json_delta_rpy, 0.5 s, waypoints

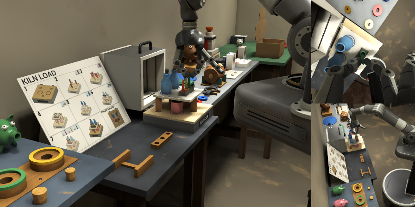R 683 -80 201, -1 -2 -100, -45 -89 3, 3, tips 0 -15 176, 30 120 161, 0 11 179, -30 120 161. Base. Camera -431 701 534, 83 -46 -32, -49 -87 0

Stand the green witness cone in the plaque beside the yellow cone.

{"arm": {"position": {"x": 0.7, "y": -0.2, "z": -2.4}, "rotation": {"roll": -0.1, "pitch": -0.2, "yaw": 0.0}, "grip": 0.00, "thumb": {"thumb_x": 0.0, "thumb_y": 3.0, "thumb_z": -0.9}, "index": {"index_x": 0.0, "index_y": 1.4, "index_z": -1.2}, "middle": {"middle_x": 0.0, "middle_y": -5.1, "middle_z": -2.0}, "ring": {"ring_x": 0.0, "ring_y": -0.2, "ring_z": 0.3}}}
